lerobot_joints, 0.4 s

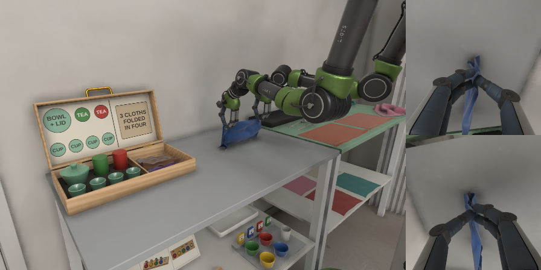R joints -20 9 92 -19 -55 -156, 600 -68 963, 16 0 -99, -99 0 -16, 0, tips 0 -7 146, 12 8 146, -12 8 147. L joints -10 6 96 -12 -53 -164, 600 149 963, 17 0 -99, 98 4 17, 0, tips 0 10 145, 12 -4 147, -12 -3 147. Torso joints 768. Base. Camera -183 898 1290, 74 -58 -32, -62 -78 -1
{"right_j1.pos": -20.3, "right_j2.pos": 9.0, "right_j3.pos": 91.9, "right_j4.pos": -18.6, "right_j5.pos": -54.7, "right_j6.pos": -155.6, "right_grip.pos": 0, "right_thumb_x.pos": 0.0, "right_thumb_y.pos": -7.2, "right_thumb_z.pos": 145.5, "right_index_x.pos": 11.5, "right_index_y.pos": 7.5, "right_index_z.pos": 146.2, "right_middle_x.pos": -11.5, "right_middle_y.pos": 7.6, "right_middle_z.pos": 146.9, "left_j1.pos": -10.4, "left_j2.pos": 5.6, "left_j3.pos": 96.1, "left_j4.pos": -12.0, "left_j5.pos": -53.2, "left_j6.pos": -164.1, "left_grip.pos": 0, "left_thumb_x.pos": 0.0, "left_thumb_y.pos": 9.8, "left_thumb_z.pos": 145.1, "left_index_x.pos": 11.5, "left_index_y.pos": -4.4, "left_index_z.pos": 146.6, "left_middle_x.pos": -11.5, "left_middle_y.pos": -3.5, "left_middle_z.pos": 146.8, "t1.pos": 767.8, "forward.pos": 0.0, "left.pos": 0.0, "turn_left.pos": 0.0}

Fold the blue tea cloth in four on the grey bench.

{"right_j1.pos": -23.0, "right_j2.pos": 1.1, "right_j3.pos": 96.2, "right_j4.pos": -24.4, "right_j5.pos": -48.5, "right_j6.pos": -149.1, "right_grip.pos": 0, "right_thumb_x.pos": 0.0, "right_thumb_y.pos": 16.6, "right_thumb_z.pos": 131.9, "right_index_x.pos": 11.5, "right_index_y.pos": -9.8, "right_index_z.pos": 137.7, "right_middle_x.pos": -11.5, "right_middle_y.pos": -12.7, "right_middle_z.pos": 137.0, "left_j1.pos": -11.9, "left_j2.pos": -2.6, "left_j3.pos": 100.1, "left_j4.pos": -15.9, "left_j5.pos": -45.5, "left_j6.pos": -159.9, "left_grip.pos": 0, "left_thumb_x.pos": 0.0, "left_thumb_y.pos": -13.9, "left_thumb_z.pos": 131.7, "left_index_x.pos": 11.5, "left_index_y.pos": 13.8, "left_index_z.pos": 137.0, "left_middle_x.pos": -11.5, "left_middle_y.pos": 15.8, "left_middle_z.pos": 136.2, "t1.pos": 767.8, "forward.pos": 0.0, "left.pos": -0.1, "turn_left.pos": 0.0}
